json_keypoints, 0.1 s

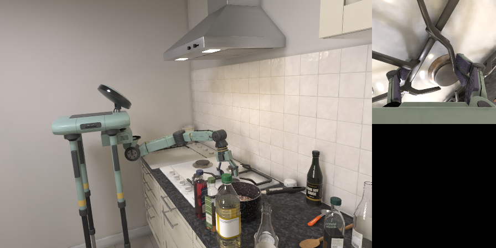R 734 -493 944, 9 -24 -97, 58 -78 25, 93. Base. Camera 98 -1693 1524, 30 94 -18, 95 -32 -6
{"arm": {"points": [722.9, -463.9, 1060.2, 701.2, -448.6, 930.1, 767.0, -536.6, 958.2]}, "base": [0.0, 0.0, 0.000]}

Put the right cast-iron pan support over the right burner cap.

{"arm": {"points": [722.4, -460.9, 1057.8, 702.8, -451.3, 928.9, 763.4, -531.6, 955.7]}, "base": [0.1, 0.0, 0.000]}
